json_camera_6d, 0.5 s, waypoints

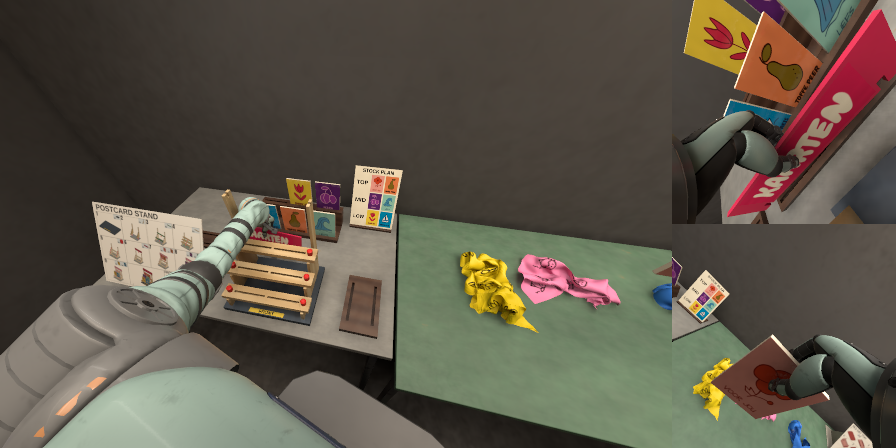R 505 1 233, 4 59 81, 22 -79 56, 3, tips 13 31 105, 21 46 106, 6 47 106. L -277 39 893, -29 74 60, -20 57 -80, 2, tips 12 -31 104, 21 -45 106, 5 -46 105. Base. Head 28 44. Camera 747, 0 -71 -70
{"right": {"position": [0.505, 0.001, 0.233], "rotation": [-0.974, -0.159, 0.162, 0.224, -0.794, 0.565], "gripper": 0.003, "thumb": [0.013, 0.031, 0.105], "index": [0.021, 0.046, 0.106], "middle": [0.006, 0.047, 0.106]}, "left": {"position": [-0.277, 0.039, 0.893], "rotation": [0.937, 0.350, 0.016, -0.200, 0.570, -0.797], "gripper": 0.002, "thumb": [0.012, -0.031, 0.104], "index": [0.021, -0.045, 0.106], "middle": [0.005, -0.046, 0.105]}, "base": [0.000, 0.000, 0.000], "head": [0.489, 0.772]}

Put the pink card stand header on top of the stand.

{"right": {"position": [0.504, 0.001, 0.233], "rotation": [-0.974, -0.160, 0.162, 0.224, -0.795, 0.563], "gripper": 0.000, "thumb": [0.014, 0.035, 0.104], "index": [0.020, 0.044, 0.105], "middle": [0.006, 0.045, 0.105]}, "left": {"position": [-0.249, -0.035, 0.856], "rotation": [0.951, 0.207, 0.230, 0.009, 0.725, -0.689], "gripper": 0.000, "thumb": [0.014, -0.039, 0.102], "index": [0.019, -0.040, 0.104], "middle": [0.005, -0.043, 0.104]}, "base": [0.000, 0.000, 0.001], "head": [0.487, 0.772]}
